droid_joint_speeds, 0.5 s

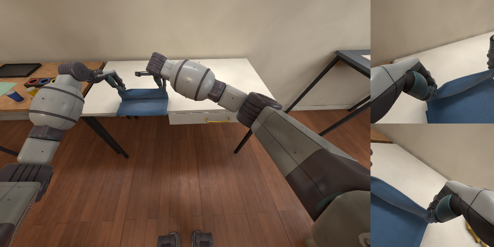R joints 88 12 -70 81 26 -79 62, 863 112 248, 8 0 -100, 100 1 8, 0, tips 21 52 154, 31 65 156, 5 62 153. L joints 59 39 -17 84 54 -66 16, 863 360 250, 8 -35 -94, -100 0 -8, 0, tips 22 -50 154, 31 -66 155, 8 -63 155. Torso joints 478. Base. Camera 192 -4 748, 60 -3 -80, -5 -100 0

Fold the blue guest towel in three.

[-0.22, 0.10, -0.04, 0.33, -0.20, -0.09, 0.17, 1.00, 0.000, 0.000, 0.000, 0.000, 0.000, 0.000, 0.000, 0.000, 0.000, -0.41, 0.11, 0.11, 0.32, -0.02, 0.16, 0.09, 1.00, 0.000, 0.000, 0.000, 0.000, 0.000, 0.000, 0.000, 0.000, 0.000, 0.000, 0.000, 0.000, 0.000]
